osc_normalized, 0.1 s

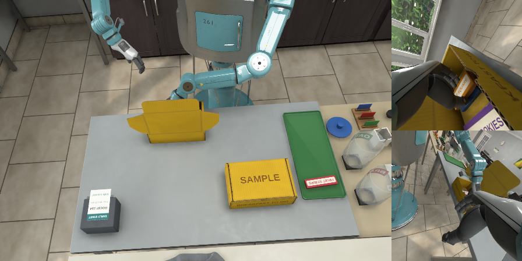R 289 -348 924, -8 5 -100, 50 87 0, 69, tips 15 5 125, 21 89 125, 4 89 125. L 503 -158 817, 39 8 -92, -25 97 -2, 38, tips 16 -19 124, 22 -73 125, 4 -70 125. Base. Camera 1199 184 1950, -51 -16 -84, -22 98 -5

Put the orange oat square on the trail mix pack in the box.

[0.000, 0.000, 0.000, 0.000, 0.000, 0.000, -0.45, 0.000, 0.000, 0.000, 0.000, 0.000, 0.000, 0.000, 0.000, 0.000, 0.001, -0.001, -0.004, 0.000, 0.000, 0.000, 0.22, -0.002, 0.023, 0.003, 0.000, -0.016, 0.003, -0.003, -0.008, 0.008, 0.000, 0.000, 0.000]
